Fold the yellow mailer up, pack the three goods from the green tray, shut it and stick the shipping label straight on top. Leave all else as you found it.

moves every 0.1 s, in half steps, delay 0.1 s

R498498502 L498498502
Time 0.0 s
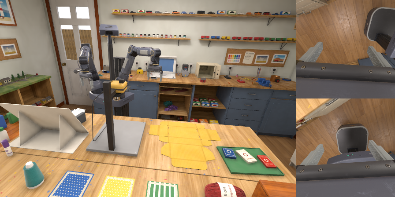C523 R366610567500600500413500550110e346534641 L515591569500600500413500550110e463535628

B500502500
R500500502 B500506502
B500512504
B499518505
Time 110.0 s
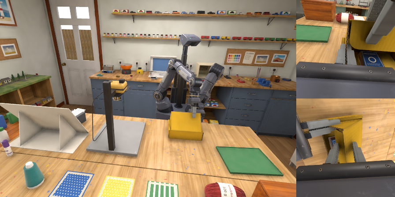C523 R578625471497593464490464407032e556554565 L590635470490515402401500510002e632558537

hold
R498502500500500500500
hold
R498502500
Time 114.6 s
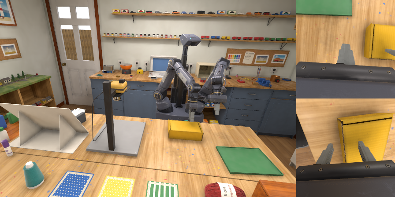C523 R578635482499596473489473404061e551551569 L617619470495587451401500510000e656551566

R396474501478520478500
R389476503478522476500
R393478505478524476469e409486551
R389480505476524474500e407494554
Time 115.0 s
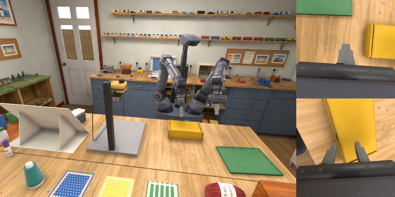C523 R556630482509590458469462413029e530547579 L617619470495587451401500510000e656550566

R391482507474524476500
R389484509474526476500
R391482509472528476500
R391484511472530476500
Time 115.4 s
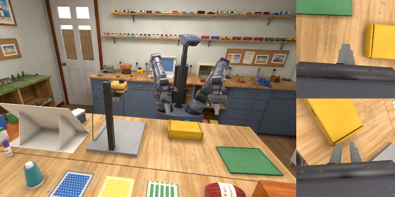C523 R532626484515578439446455429020e508549592 L617619470495587451401500510000e656551566

R393488513474530478500
R392488515473530482500
R390486517471530486500
R392486517473532490500
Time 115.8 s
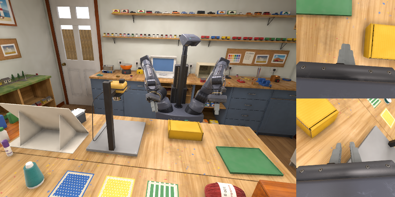C523 R509623486511561422425453453020e491557605 L617619470495587451401500510000e656551566

R392488519474532494500
R394490519476530498500 L502500502
R394492521478528504500
R390492523481530508500
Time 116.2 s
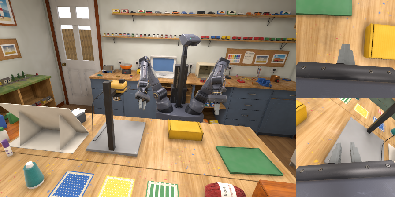C523 R486621490495545411416450480020e494557611 L617619470495587451401500510000e656551566

R392492525485528513500
R391494527487528517500
R389496527488526521500
R393498527494524524500
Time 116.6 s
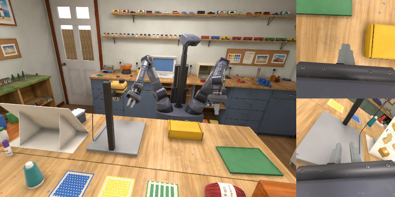C523 R462620495472533410420441503020e499554607 L617619470495587451401500510000e656551566

R393498529496520526500
R393498531498518526500
R393500533502516528500
R395502533504512528500e519500369
